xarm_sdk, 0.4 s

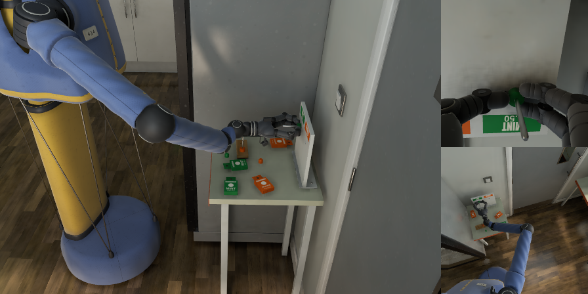R 968 100 179, 93 38 0, -38 93 0, 12, tips 0 -18 157, 15 16 160, -15 17 160. Base. Camera 1074 -1337 1073, -24 78 -58, 95 30 0
arm.set_servo_cartesian([968.2, 99.7, 179.3, -6.2, 89.9, 16.0])
arm.set_gripper_position(68)
arm.move_thumb(0.0, -18.4, 157.4)
arm.move_index(15.2, 15.6, 159.9)
arm.move_middle(-15.2, 17.0, 160.3)
base.move(0.0, 0.0, 0.0)

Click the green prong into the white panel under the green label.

arm.set_servo_cartesian([963.9, 97.6, 177.7, -29.8, 89.7, -7.9])
arm.set_gripper_position(0)
arm.move_thumb(0.0, 6.4, 140.9)
arm.move_index(15.2, -6.8, 146.2)
arm.move_middle(-15.2, -6.4, 146.5)
base.move(0.4, 0.1, 0.0)
